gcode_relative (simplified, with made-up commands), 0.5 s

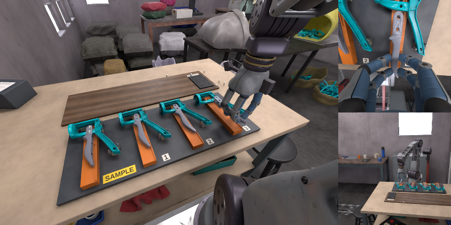R 537 -143 74, -1 -1 -100, 10 -99 0, 12, tips 18 -13 147, 18 15 147, -18 13 146, -18 -11 147. Base. Head -22 42. Camera 327 159 359, 69 -27 -68, -37 -93 0

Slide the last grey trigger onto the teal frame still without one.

G91 G1 X-1.4 Y0.2 Z-10.0 A0.1 B-0.1 C-0.8 S0.0
M100 (ring) 0.0 1.3 -1.5
